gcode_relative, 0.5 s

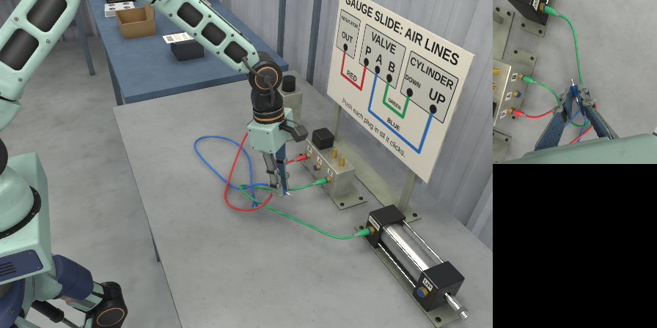R 590 -29 103, 11 -15 -98, -80 -60 0, 13. Base. Camera 255 -661 760, 29 71 -64, 93 -37 0

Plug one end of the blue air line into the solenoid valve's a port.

G91 G1 X28.2 Y38.5 Z6.0 A-1.0 B-0.8 C20.1 S0.0
